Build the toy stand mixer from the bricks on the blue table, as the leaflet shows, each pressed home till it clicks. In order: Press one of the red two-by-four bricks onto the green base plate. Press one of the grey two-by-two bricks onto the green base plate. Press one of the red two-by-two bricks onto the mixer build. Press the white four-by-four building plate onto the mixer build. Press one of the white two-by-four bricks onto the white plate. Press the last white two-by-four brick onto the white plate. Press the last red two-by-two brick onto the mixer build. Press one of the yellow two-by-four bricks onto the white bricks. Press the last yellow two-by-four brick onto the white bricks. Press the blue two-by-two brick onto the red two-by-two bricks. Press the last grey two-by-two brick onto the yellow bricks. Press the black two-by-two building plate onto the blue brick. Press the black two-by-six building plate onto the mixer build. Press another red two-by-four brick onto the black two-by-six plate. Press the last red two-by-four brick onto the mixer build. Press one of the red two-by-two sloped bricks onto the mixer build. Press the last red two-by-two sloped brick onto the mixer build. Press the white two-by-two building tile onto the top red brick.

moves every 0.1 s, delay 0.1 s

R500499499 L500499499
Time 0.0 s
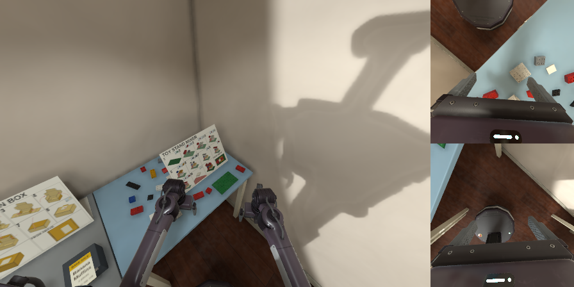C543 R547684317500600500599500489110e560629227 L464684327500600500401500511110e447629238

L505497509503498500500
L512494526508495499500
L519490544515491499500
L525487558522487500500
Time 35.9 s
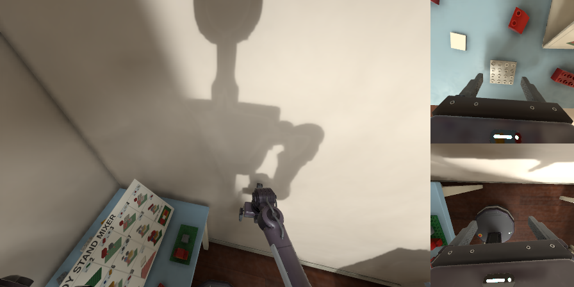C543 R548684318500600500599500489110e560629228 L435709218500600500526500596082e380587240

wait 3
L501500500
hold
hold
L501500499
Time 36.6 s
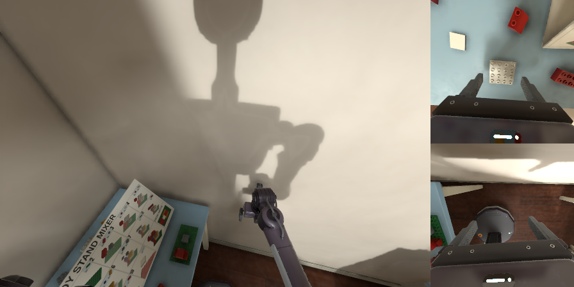C543 R548684317500600500599500489110e560629228 L435709218500600500526500596082e380587240

hold
L501501499
L500509499
L500517499
L501518499
L501515499e506511502
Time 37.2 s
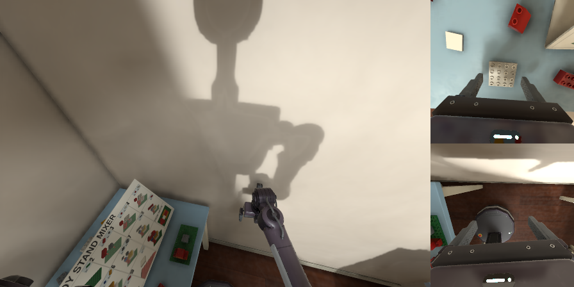C543 R548684317500600500599500489110e560629228 L435713218500600500526500597082e382590239

L500509499
hold
hold
hold
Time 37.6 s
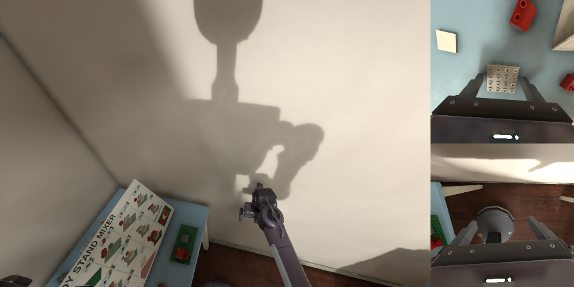C543 R548683317500600500599500489110e560629228 L435717218500600500526500596082e384593240

hold
L501500499500500500469
hold
hold
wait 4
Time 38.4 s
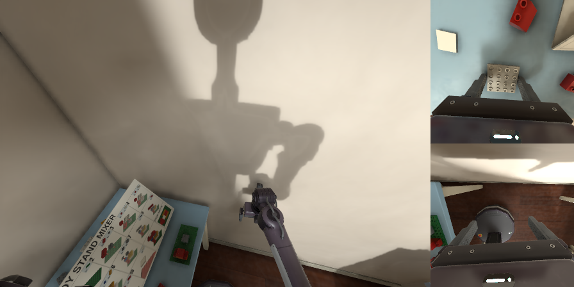C543 R548683317500600500599500489110e560629228 L435717218500600500526500596064e384593240

hold
L501497499
L501487500
L502477504500501501500
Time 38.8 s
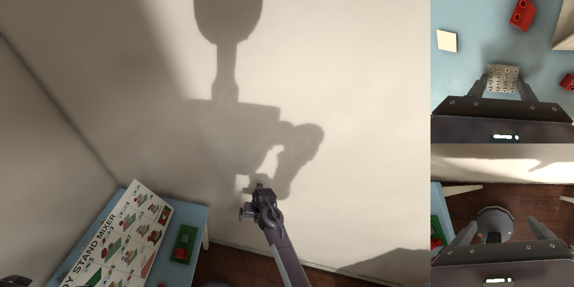C543 R548683317500600500599500489110e560629228 L435716218500600500526500597063e383592240

L508476519500507500500
L513480536500515500500
L518487549500522500500
L521492557500526500500
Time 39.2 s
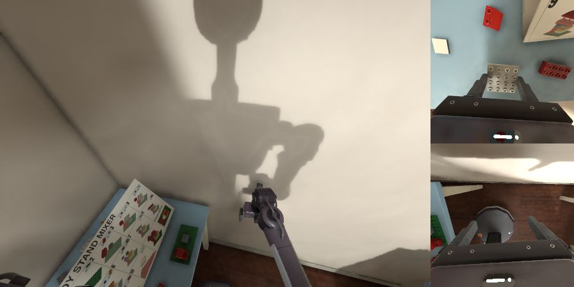C542 R548683318500600500599500489110e560629228 L439707230500600500541500591063e380586243

L522494560500530500500
L522494559500533500500
L522495559500534500500
L522495559500534500500
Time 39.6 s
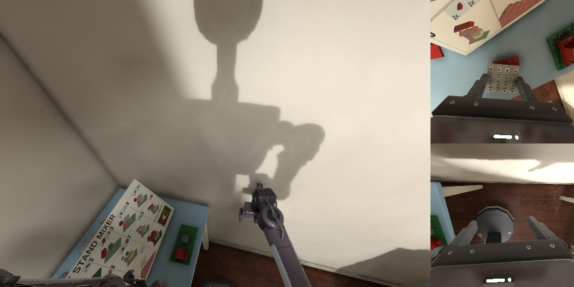C543 R548683317500600500599500489110e560629228 L448704256500600500578500562063e382588251

L522494558500534501500e520517532
L521494559500533501500
L521495560500531500500
L521495557499529500500
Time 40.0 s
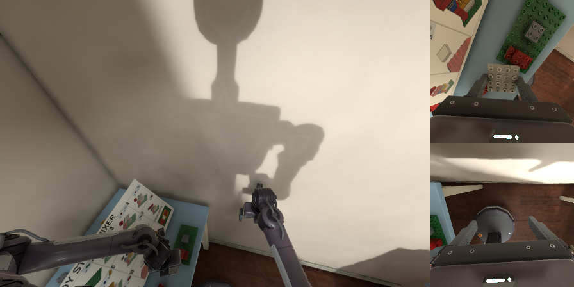C543 R548684317500600500599500489110e560629227 L458702283500600501599500516063e390595264

L519496551500524500500
L516499543500517500500
L512502529500510500500
L507504516501505500500
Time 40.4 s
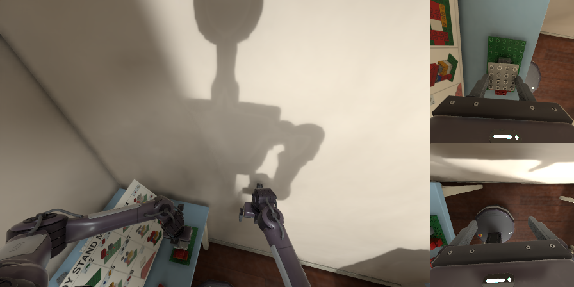C543 R548684317500600500599500489110e560629227 L465702304501600500599499483057e401599276

L503505506
L501503501500500500493
L500501499500500500504
hold
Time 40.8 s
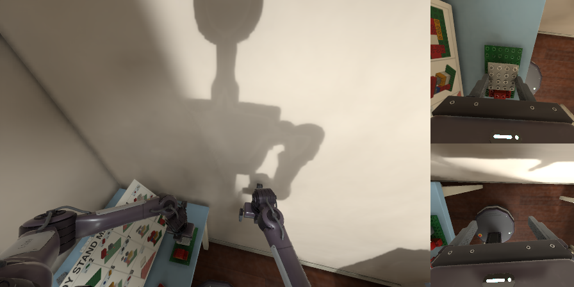C543 R548684317500600500599500489110e560629227 L466704307501600500598499481057e404601279

hold
hold
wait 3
L501503498
L500506498
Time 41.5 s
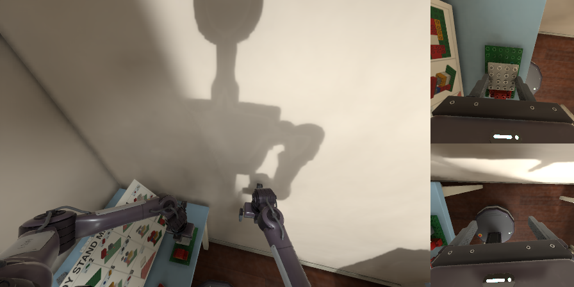C543 R548684317500600500599500489110e560629227 L466704307500600500598500481057e404600279

L500507499
L500507499
L501505499
L501502499500499500500
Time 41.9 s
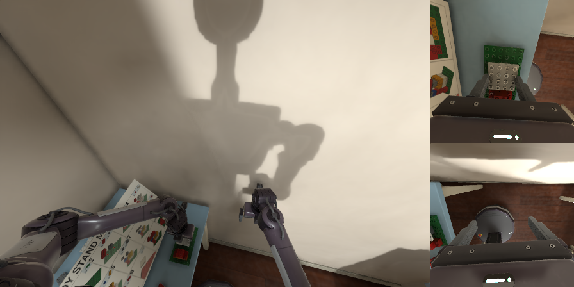C543 R548684317500600500599500489110e560629227 L466707306500600500598500481057e405601278

L501502499
L500505499
L500507499
L500510498
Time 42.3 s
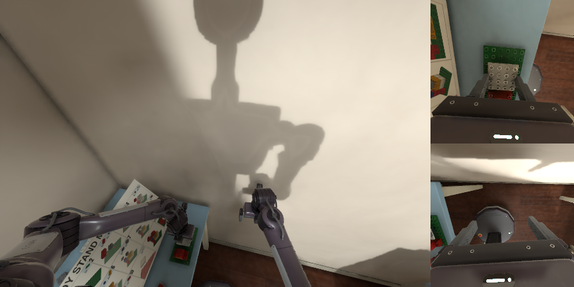C543 R548684317500600500599500489110e560629227 L466708307500600500598500481057e406602279

L500511498
L500509498
L500506498500500500500
L500503498
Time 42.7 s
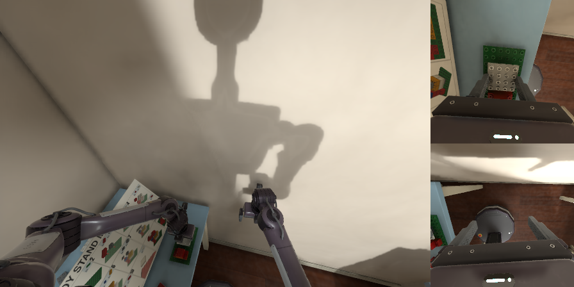C542 R548684318500600500599500489110e560629228 L466709308500600500598500481057e406602280

L500502498
hold
hold
L500497498
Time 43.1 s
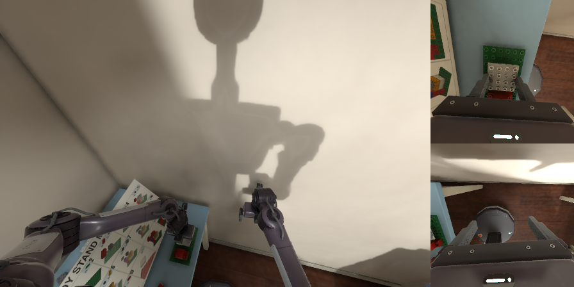C543 R548684317500600500599500489110e560629227 L466709307500600500598500481057e406602279

L500493498
hold
L500499499
L500502498
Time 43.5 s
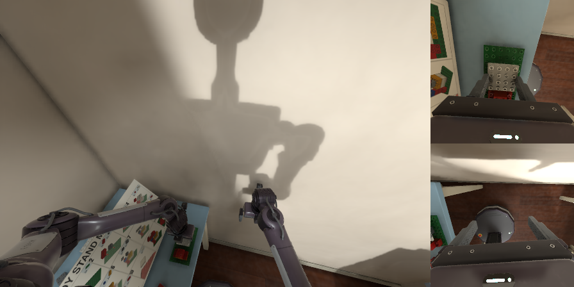C543 R548684317500600500599500489110e560629227 L466707306500600500598500481057e405602278

L501503498
L501504499
L500505499
L500508499
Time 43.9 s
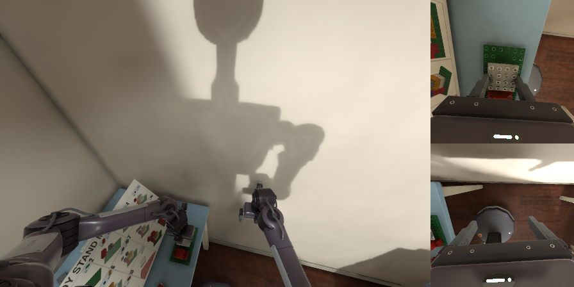C543 R548684317500600500599500489110e560629227 L466709306500600500598500481057e405602278

L500511499
L500509499
hold
L500505499
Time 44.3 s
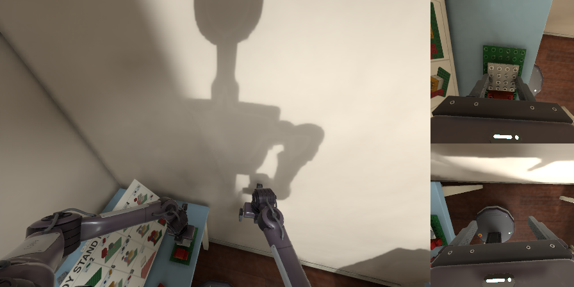C542 R548684317500600500599500489110e560629228 L466710307500600500598500481057e406603279

L500501499
L500500499
hold
hold
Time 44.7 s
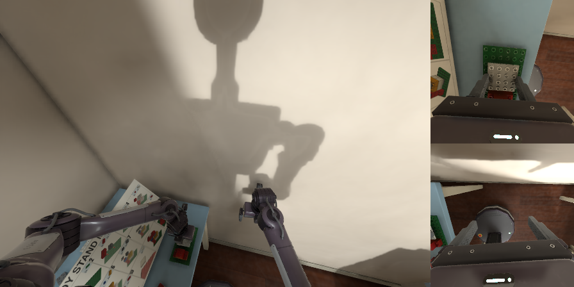C543 R548684317500600500599500489110e560629227 L466710306500600500598500481057e406603278

L500500498500500500525
hold
hold
hold
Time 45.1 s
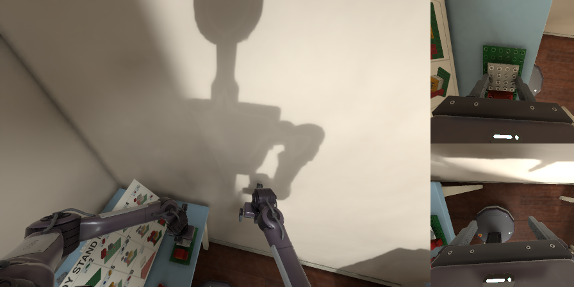C543 R548684317500600500599500489110e560629227 L466710306500600500598500481057e406603278

hold
hold
L501497499
L500487498500499500500
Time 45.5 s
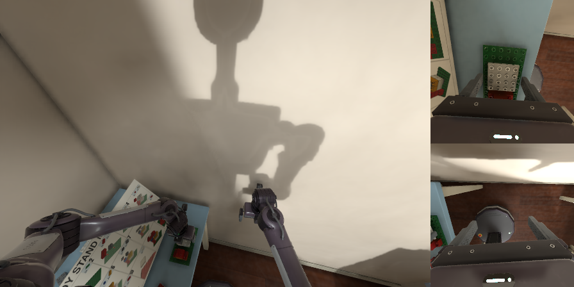C543 R548684317500600500599500489110e560629227 L466710306500600500598500481082e406603278

L498478495500497500500
L492479480500488500500
L484485462499479500500
L478490450499471500500
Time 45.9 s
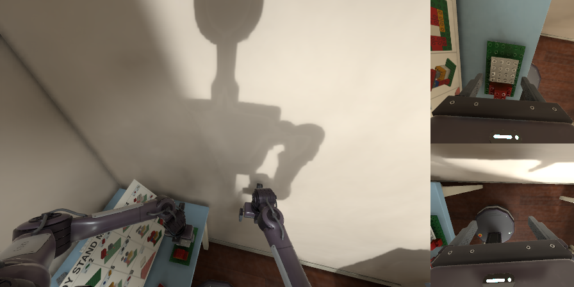C543 R547684317500600500599500489110e560629227 L464703302500600500599500490082e401600276

L475494442499466500500
L475496440499465500500
L475497440498466500500
L475497440499466499500
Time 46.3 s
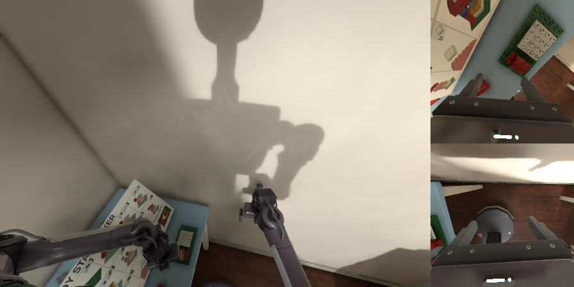C543 R548684317500600500599500489110e560629227 L454700279501600499593500537082e388593262

L476496441499465499500
L476496440499464499500
L475497441500464499500
L472498442500464499500
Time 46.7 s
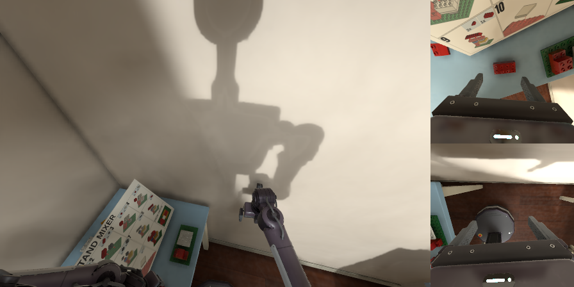C543 R548684317500600500599500489110e560629227 L443698253503600497560500580082e378580250

L469499445500464499500
L462501450500463499500
L456503457500463499500
L449507472501462499500
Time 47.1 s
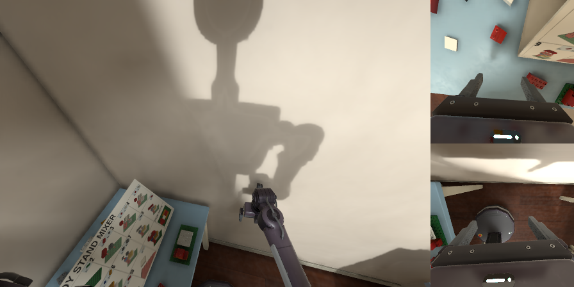C542 R548684317500600500599500489110e560629228 L428698229505600499508500600082e375570244

L444510488501460499500
L443512507501461499500
L446513521501464499500
L455512526500470499500
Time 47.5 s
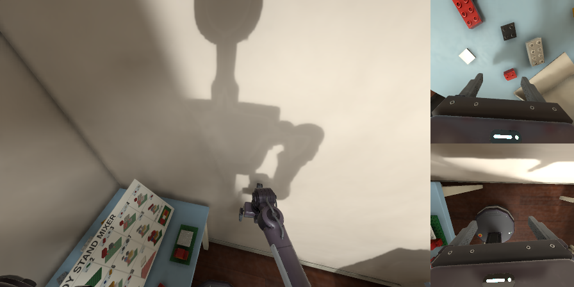C542 R548684318500600500599500489110e560629228 L404702224506600504451500587082e374565244

L466511525500476499500
L479510518500485500500
L490508510500493500500
L496504503
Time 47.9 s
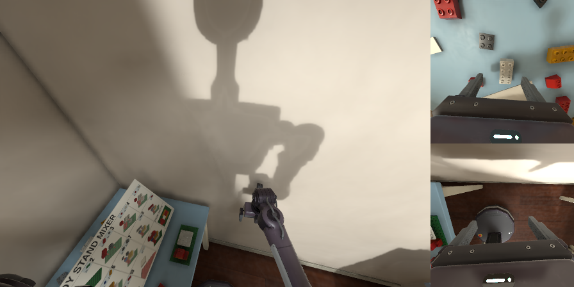C543 R548684317500600500599500489110e561629228 L389707234506600507423500564082e374565245

hold
L501500499501500501500
hold
L501499498500500500500
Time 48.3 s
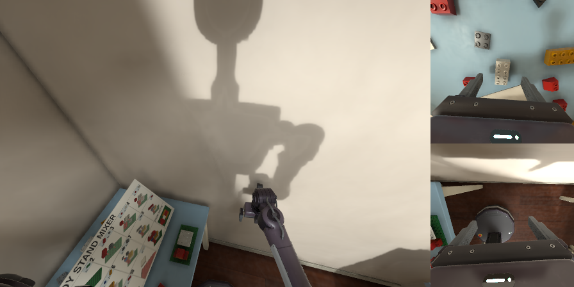C543 R548684317500600500599500489110e560629228 L387709235506600507422500562082e374566245

hold
hold
L501507499500500500468
L500515499
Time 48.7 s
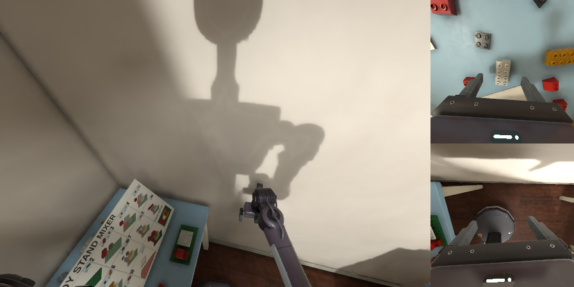C543 R548684317500600500599500489110e560629228 L387709235506600507422500562082e374566245

L500516499
L501512499
L501507499
hold
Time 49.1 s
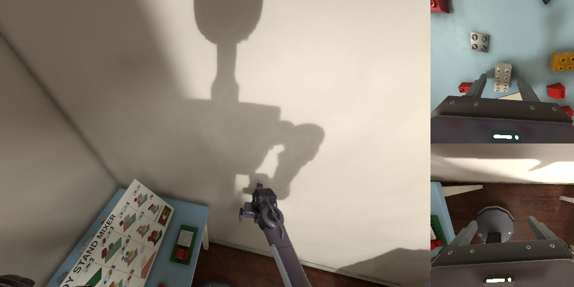C543 R548684317500600500599500489110e561629228 L387715235506600507422500562059e375572243

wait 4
L501499499500500500469
hold
hold
hold
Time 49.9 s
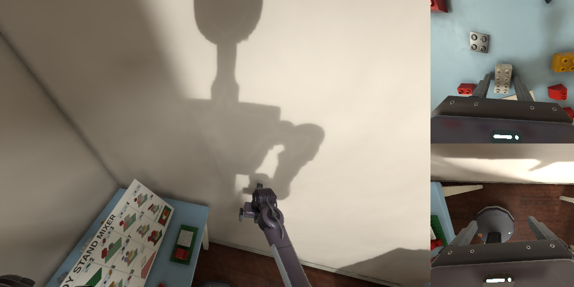C543 R548684317500600500599500489110e560629228 L387716235506600507422500562050e375572243

hold
hold
hold
hold
L501493499
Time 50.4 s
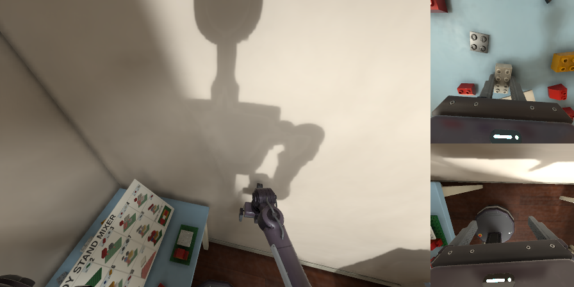C543 R548684317500600500599500489110e560629228 L387716235506600507422500562031e375572243

L501480499500499501500
L511472493500497501500
L528471483500493500500
L544476479500490500500
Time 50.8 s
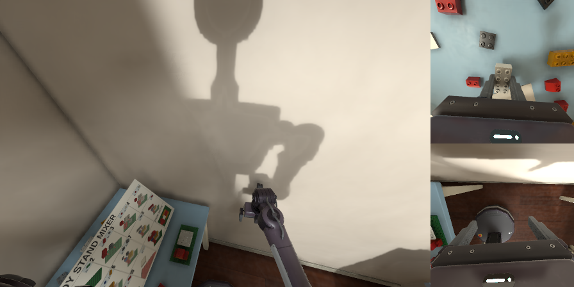C543 R548684317500600500599500489110e561629228 L391707233505600507420500559031e374566244

L555482481501488500500
L561486493501488500500
L562489510500489500500
L558491527500491500500
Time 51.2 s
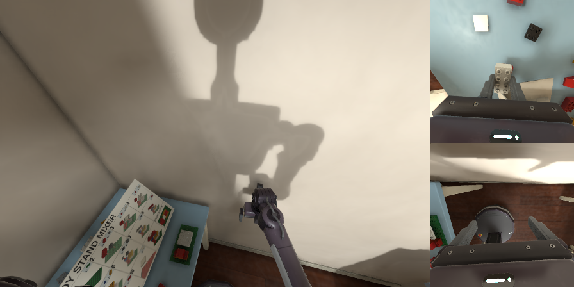C542 R548684318500600500599500489110e560629228 L415699228503600508410499544031e374566244

L552493539500493499500e504515506
L544496549500494499500
L536499556500495500500
L531500557500495500500
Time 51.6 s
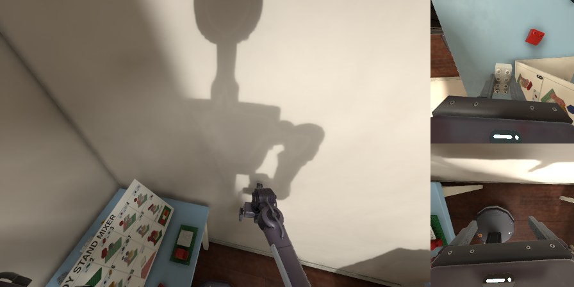C543 R548684317500600500599500489110e560629228 L436697247503600508406500534031e375573245

L528500559500495500500
L526501560499496500500
L526501560499496500500
L526501560500495500500
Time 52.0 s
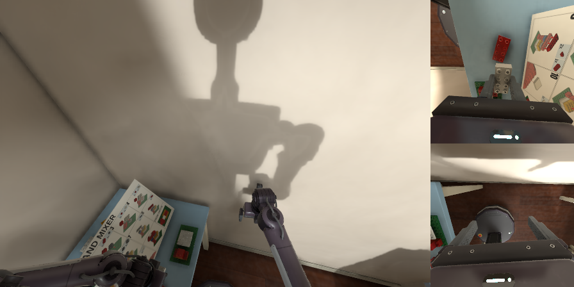C543 R548684317500600500599500489110e560629228 L448698274503600509404500528031e380584250

L526502559500496500500e528535526
L525502555500496501500
L522502548500496501500
L516504535
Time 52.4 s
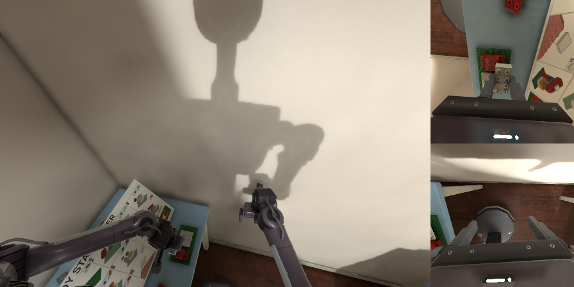C543 R548684317500600500599500489110e560629227 L459699299502600509402500521031e391599260

L510506520500499500500
L505506509
L501505502
L500503499
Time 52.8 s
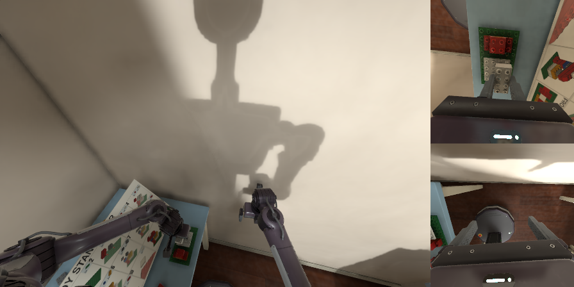C543 R548684317500600500599500489110e560629227 L462701307501600508402500519031e399605265

hold
hold
hold
L500502500
L500506499500499500500
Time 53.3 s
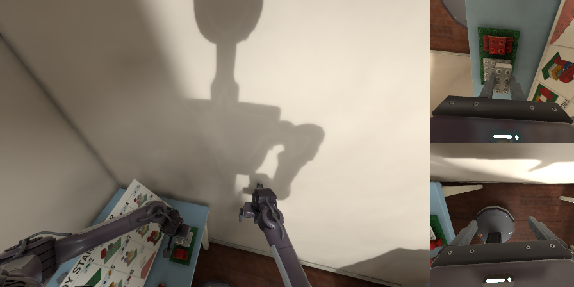C543 R548684317500600500599500489110e560629227 L462702307502600508402500519031e399605265

L501507499
L501506499
L501504499
L501503498
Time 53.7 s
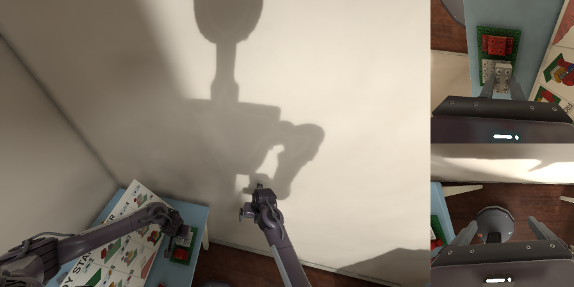C543 R548684317500600500599500489110e560629227 L462705308501600508402500518031e400606265

L501503499
L500505499
L500508499
L500510499
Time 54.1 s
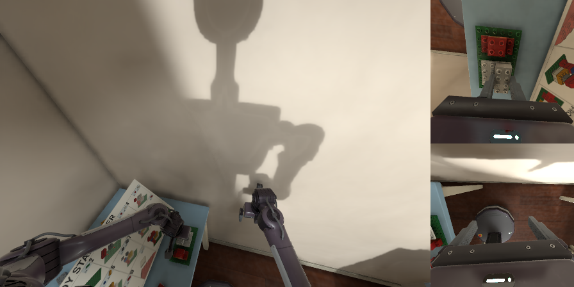C543 R548684317500600500599500489110e560629227 L462707308502600508402500519031e401606265

L500511499
L500508499
L500504499
L500500498
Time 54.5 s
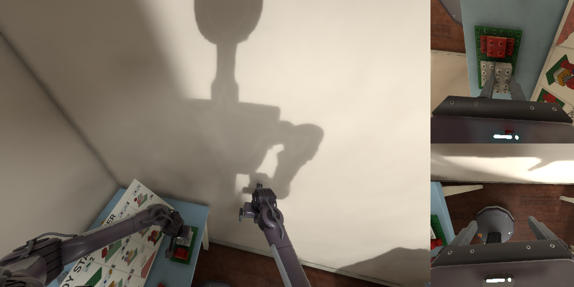C542 R548684318500600500599500489110e560629228 L462708309501600509402500519031e401607266

hold
hold
hold
hold
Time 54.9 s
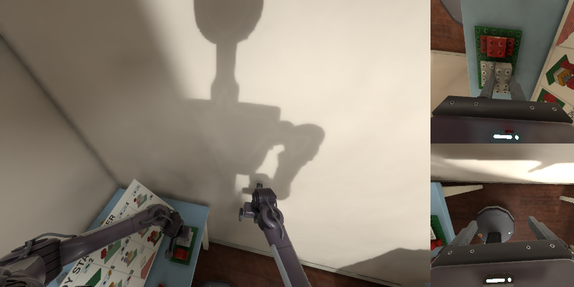C543 R548684317500600500599500489110e560629227 L462708307502600508402500518031e401607264

L500499499500500500540
L500499499500500500540
L501500499500500500540
L501499499500500500540
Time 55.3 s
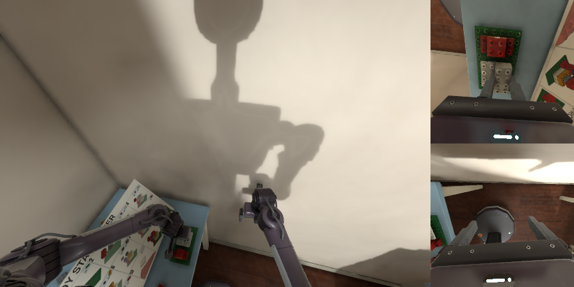C543 R548684317500600500599500489110e560629227 L462708307502600508402500518036e401607264

L501499499500500500531
L500499500
hold
hold
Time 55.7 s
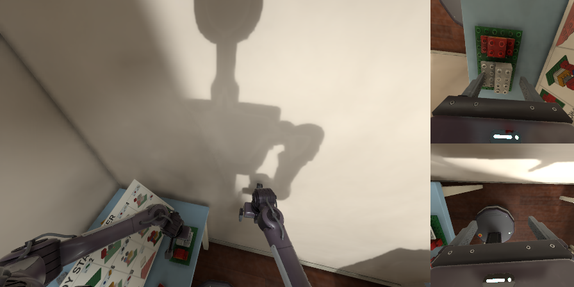C543 R548684317500600500599500489110e560629227 L462708307502600508402500518081e401607265

L500497499
L500487499501499500500
L497475498500497500500
L487463497499491500500e486486500
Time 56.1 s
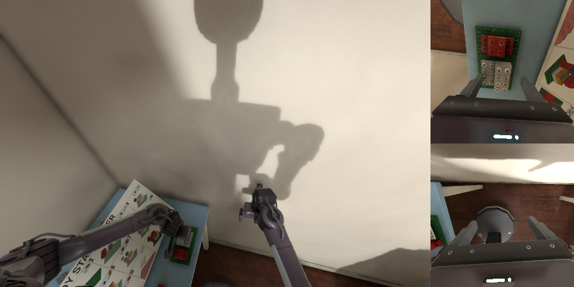C543 R548684317500600500599500489110e560629227 L462705307502600509402500518081e400606264

L475454497499486501500
L466449497499482501500
L461448495499479500500
L459447495499478500500
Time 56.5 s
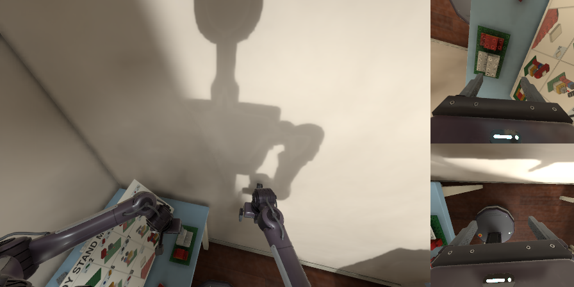C543 R548684317500600500599500489110e560629227 L452686307500600508400500499081e391597262

L458448495498478500500
L458448496498477500500
L457449496498477500500
L455451496498478499500
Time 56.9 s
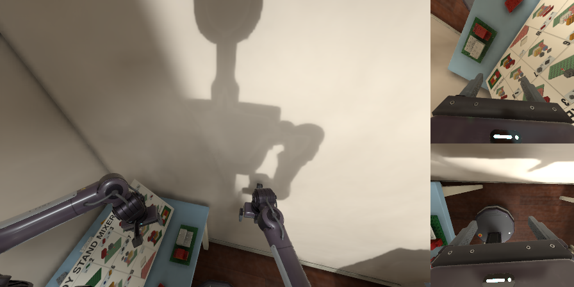C543 R548684317500600500599500489110e560629227 L434664305498600506406500466081e379578258

L452454496498478499500
L448461497499479499500e498422478
L444469499499480499500
L439481500499481499500
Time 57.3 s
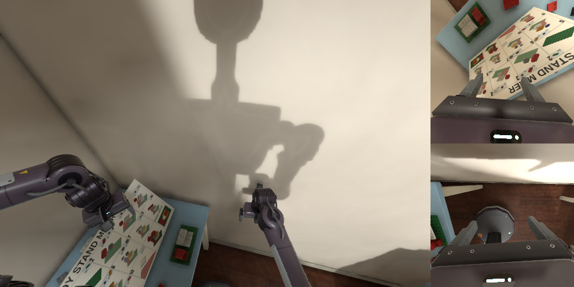C543 R548684317500600500599500489110e560629227 L413644304498600503422500437081e374544249

L437494501499483500500
L438509501500485500500
L441523500500486499500
L449537498500487500500
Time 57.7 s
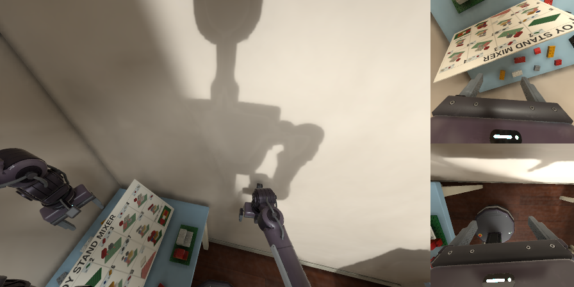C543 R548684317500600500599500489110e560629227 L385642305498600501442500419081e376531243

L459548497500489500500
L467555496500490500500
L472558495500490500500
L476560494500490501500
